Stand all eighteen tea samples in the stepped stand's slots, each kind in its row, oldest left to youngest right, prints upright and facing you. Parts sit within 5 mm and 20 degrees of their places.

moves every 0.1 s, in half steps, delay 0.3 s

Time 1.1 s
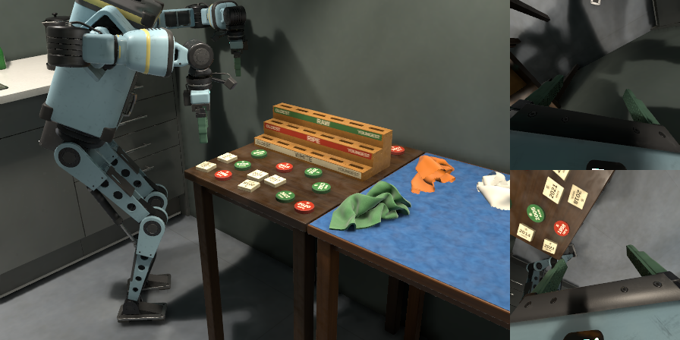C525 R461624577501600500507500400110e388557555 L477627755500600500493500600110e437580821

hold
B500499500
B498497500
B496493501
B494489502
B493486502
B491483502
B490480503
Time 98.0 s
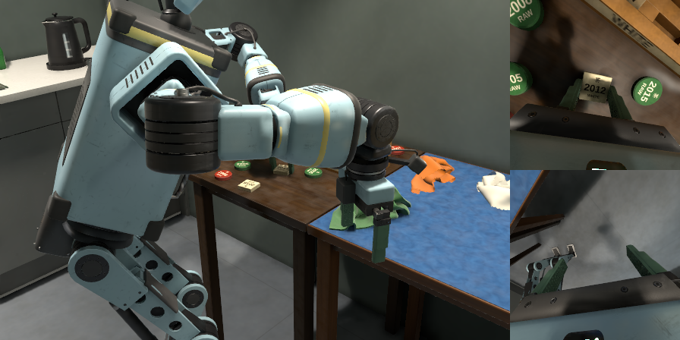C525 R543624438501600500527500404110e476557402 L515670612510597523591500458047e485579662

L500500500500500500509
hold
hold
hold
hold
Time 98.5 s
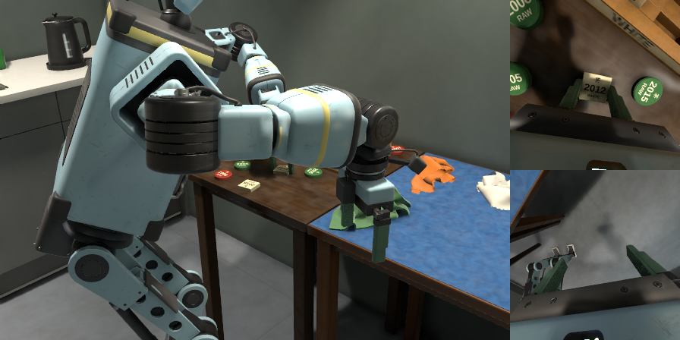C525 R543624438501600500527500404110e476557402 L515670612510597523591500458047e484579662

hold
hold
L500484500
L499466503498498501500
L490452518494492502500
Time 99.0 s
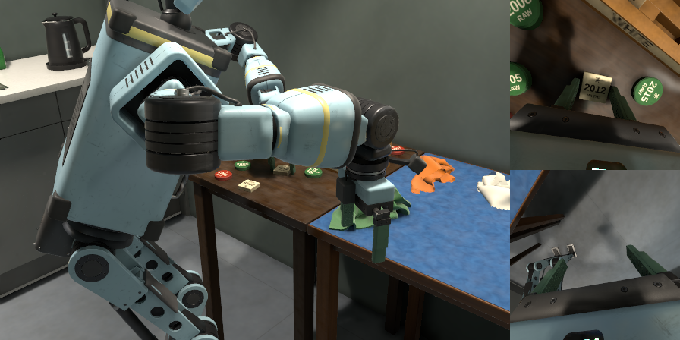C525 R543624438501600500527500404110e476557402 L515670612510597523591500458056e484579662

L479448537487484501512e443464548
L468458554475470502500
L461474562466460503500
L461486565462454503500
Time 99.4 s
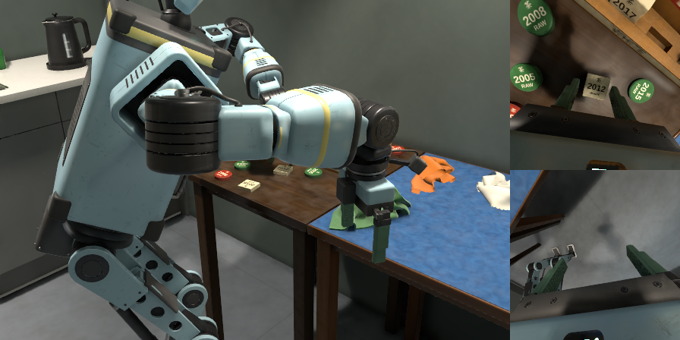C525 R543624438501600500527500404110e476557402 L513663614509597520592500461058e482575665

L466490562461452501500
L466496562462452503500
L464500563463454502500
L467508559469462500500
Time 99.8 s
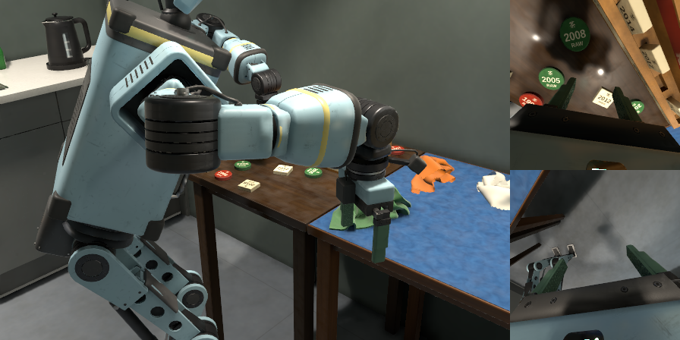C525 R543624438501600500527500404110e476557402 L506657627504600497600496492068e458573680

L471516554478472502500
L480522539487484501500
L490524521494492502500
L495520508
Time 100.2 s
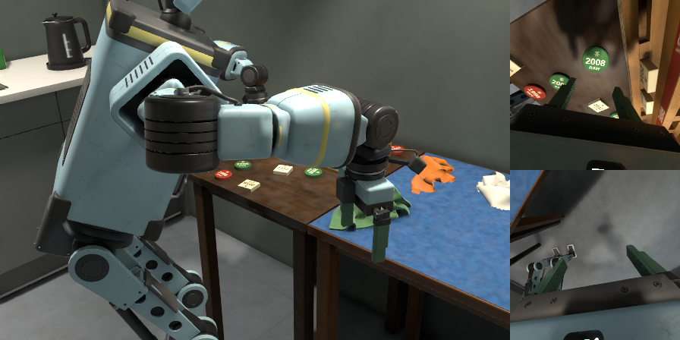C525 R543624438501600500527500404110e476557402 L499658640507596474597499524068e432576686

L498514504500500500500
hold
hold
hold
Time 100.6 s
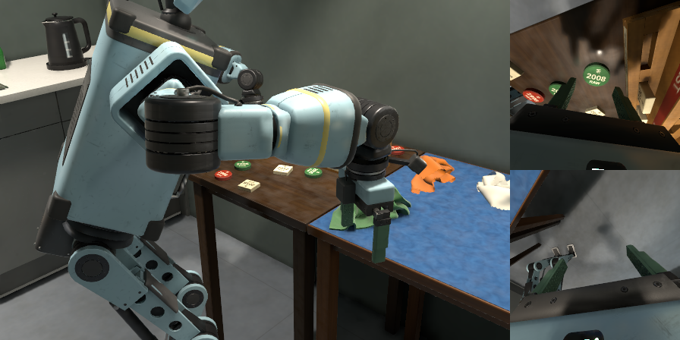C525 R543624438501600500527500404110e476557402 L497662645508595470596501529068e426578687

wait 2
L502512499
L502524499
L502530499e519498500
L500526500e516500499
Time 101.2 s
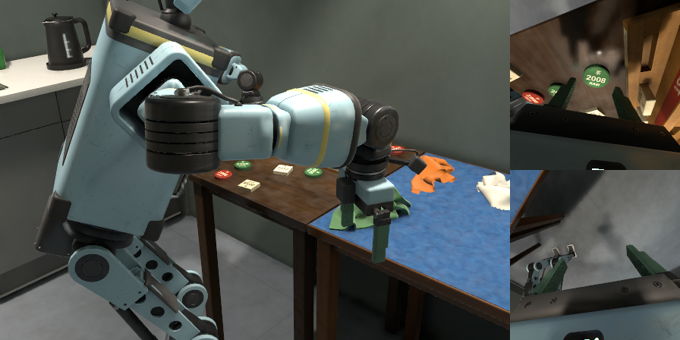C525 R543624438501600500527500404110e476557402 L496663645508595470596501529068e426578687

L500518500
L499512498
L500506500
hold
